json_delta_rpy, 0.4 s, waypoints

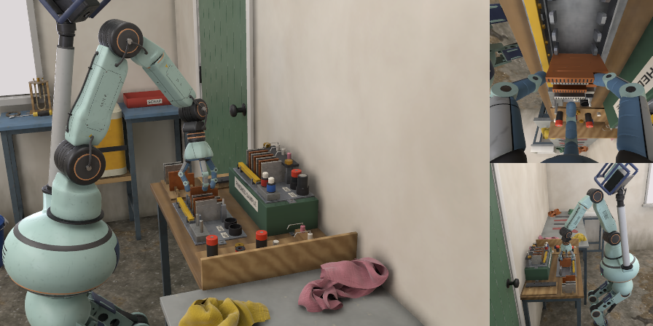R 341 43 101, 1 -28 -96, 87 -47 15, 67, tips 0 -49 147, 37 23 146, -28 16 145. Base. Camera -87 -1645 782, 31 89 -33, 94 -33 -1

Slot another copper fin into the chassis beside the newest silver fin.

{"arm": {"position": {"x": 0.3, "y": 0.8, "z": -9.8}, "rotation": {"roll": 0.1, "pitch": -0.1, "yaw": 0.0}, "grip": 0.37, "thumb": {"thumb_x": 0.0, "thumb_y": 7.2, "thumb_z": -0.7}, "index": {"index_x": -6.8, "index_y": -10.3, "index_z": -2.0}, "middle": {"middle_x": 0.1, "middle_y": -0.1, "middle_z": 0.1}}}
